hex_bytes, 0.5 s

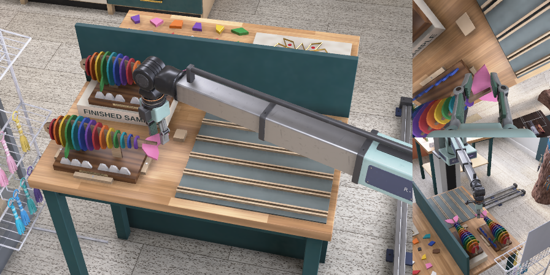R -185 1279 1310, 1 100 0, 70 -1 -72, 38. Base. Camera 1384, -3 70 71, 100 4 0

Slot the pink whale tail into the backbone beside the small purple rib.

80F80D8178108038066A0800800800
